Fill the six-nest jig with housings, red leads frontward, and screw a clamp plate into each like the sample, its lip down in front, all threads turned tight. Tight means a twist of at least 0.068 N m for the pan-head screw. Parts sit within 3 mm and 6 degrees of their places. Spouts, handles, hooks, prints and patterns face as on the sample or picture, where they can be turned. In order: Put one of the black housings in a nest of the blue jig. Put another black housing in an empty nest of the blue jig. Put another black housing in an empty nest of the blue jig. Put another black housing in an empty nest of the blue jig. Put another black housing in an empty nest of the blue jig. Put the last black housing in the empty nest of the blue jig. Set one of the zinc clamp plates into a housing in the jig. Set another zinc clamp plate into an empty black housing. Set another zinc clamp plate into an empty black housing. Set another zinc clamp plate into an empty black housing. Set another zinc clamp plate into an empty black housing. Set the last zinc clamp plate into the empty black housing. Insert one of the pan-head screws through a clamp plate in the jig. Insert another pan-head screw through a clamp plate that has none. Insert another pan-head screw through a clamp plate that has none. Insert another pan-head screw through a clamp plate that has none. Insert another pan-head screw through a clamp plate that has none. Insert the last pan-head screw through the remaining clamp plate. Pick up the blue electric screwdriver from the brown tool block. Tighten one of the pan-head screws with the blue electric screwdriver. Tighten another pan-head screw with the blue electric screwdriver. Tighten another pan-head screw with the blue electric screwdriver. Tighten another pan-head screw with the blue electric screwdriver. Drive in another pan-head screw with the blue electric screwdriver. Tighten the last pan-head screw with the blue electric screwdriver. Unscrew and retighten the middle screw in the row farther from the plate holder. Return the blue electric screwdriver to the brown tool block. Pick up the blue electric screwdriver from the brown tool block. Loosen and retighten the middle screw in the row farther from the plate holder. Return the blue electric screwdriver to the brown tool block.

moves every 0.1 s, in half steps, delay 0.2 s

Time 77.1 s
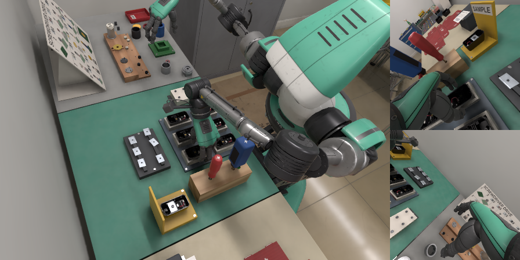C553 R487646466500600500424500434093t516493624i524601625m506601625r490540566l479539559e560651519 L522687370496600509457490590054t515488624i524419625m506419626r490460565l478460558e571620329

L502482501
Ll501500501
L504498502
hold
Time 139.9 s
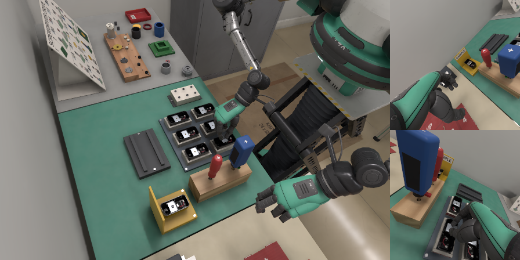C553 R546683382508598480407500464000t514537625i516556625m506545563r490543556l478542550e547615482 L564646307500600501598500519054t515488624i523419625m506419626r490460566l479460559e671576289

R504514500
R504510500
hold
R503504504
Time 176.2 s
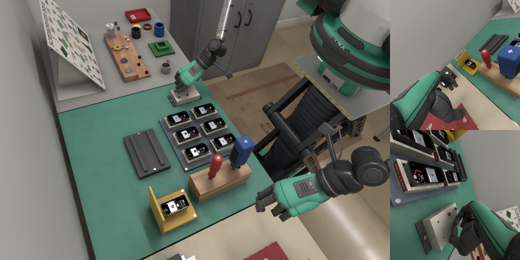C553 R509693445467591524439499421000t518535606i519554608m507543570r490540562l479539556e560592516 L564645308500600501598500519054t515488624i523419625m506419626r490460566l479460559e671576289

R503498504
R503490504m500500497r500501497l500500498
R502484501
R503482499t501505498m500500497r500501498l500501498
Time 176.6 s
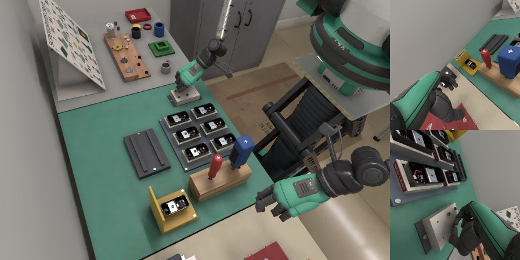C553 R509692445467591524439499421000t517535606i519554608m507543567r490540559l479540554e561592516 L564645308500600501598500519054t515488624i523419625m506419626r490460566l479460559e671576289

R502478492
R500474478498498499500
R496480454496498498500m500501499r499501499l500501499
R490488433496500498500e453524455
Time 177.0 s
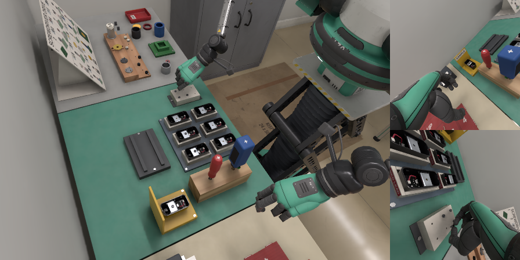C553 R508687443467591524439499421000t518535606i519553608m507544564r490541557l478541552e561590517 L564645308500600501598500519054t515488624i523419625m506419626r490460566l479460559e671576289

R488490414495500497500e441528438
R486488400495500497500m500501499r500502499
R488488396495500497500
R488488401495500497500
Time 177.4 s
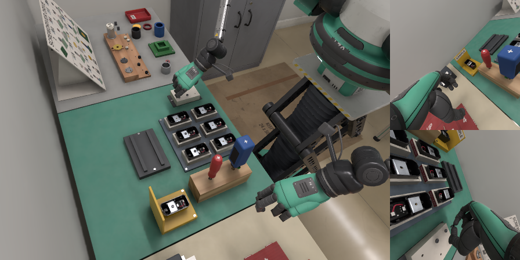C553 R506684428469593520440497420000t518535606i519553608m507544563r490542556l478541551e555593511 L564645308500600501598500519054t515488624i523419625m506419626r490460566l479460559e671577289

R490492420495500497500
R495500442496500498500
R498510468
R500518487
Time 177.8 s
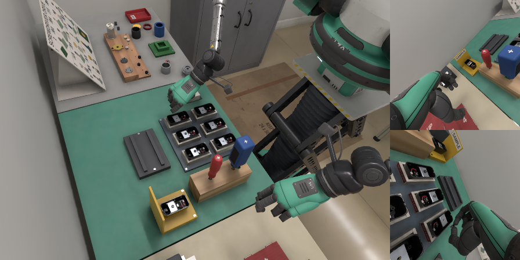C553 R503682408471594517439496421000t518535606i519553608m507545562r490543556l478541551e546598498 L564645308500600501598500519054t515488624i523419625m506419626r490460566l479460559e671576289

R503516499
R504508502
hold
hold
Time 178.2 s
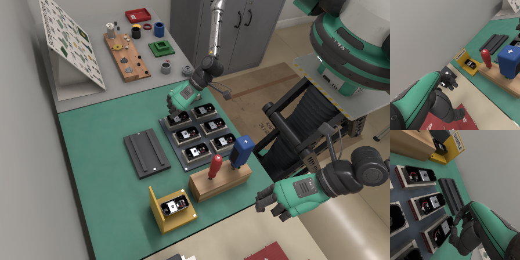C553 R503685405471594517439496421000t518535607i519553608m507545562r490543556l478541551e544601493 L564645308500600501598500519054t515488624i523419625m506419626r490460566l479460559e671576289

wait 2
Ri500496498m500500501
Rr500500501
Ri501496499l500500501
hold
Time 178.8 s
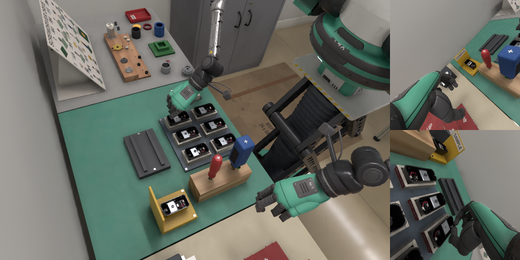C553 R503685405471594517439496421000t518535606i519553608m507545563r490543556l478541551e545601493 L564645308500600501598500519054t515488624i523419625m506419626r490460566l479460559e671576289

hold
R504504502t500504498m500499501r500499501
R504508502i500496497
R502512501
